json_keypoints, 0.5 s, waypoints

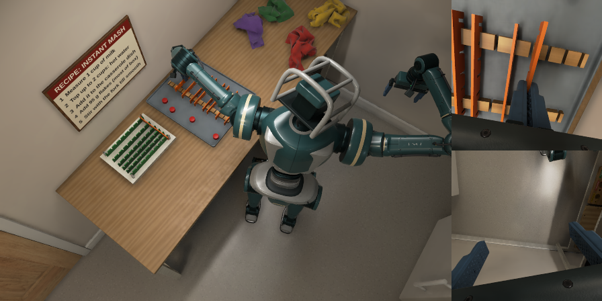R 313 -365 1160, 0 0 -100, 0 100 0, 110. L 355 617 879, 1 0 -100, 38 92 1, 3. Base. Camera -610 72 2379, 38 14 -91, 27 -96 -3
{"right": {"points": [313.5, -364.7, 1280.4, 313.4, -429.6, 1160.4, 313.4, -299.6, 1160.4]}, "left": {"points": [353.8, 616.3, 999.2, 359.3, 627.0, 879.3, 350.6, 606.0, 879.2]}, "base": [0.0, 0.0, 0.000]}

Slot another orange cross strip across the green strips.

{"right": {"points": [313.2, -364.5, 1280.8, 313.2, -429.4, 1160.8, 313.2, -299.4, 1160.8]}, "left": {"points": [283.3, 638.1, 1029.8, 290.3, 645.6, 909.9, 276.7, 631.0, 909.8]}, "base": [-0.1, 0.0, 0.000]}
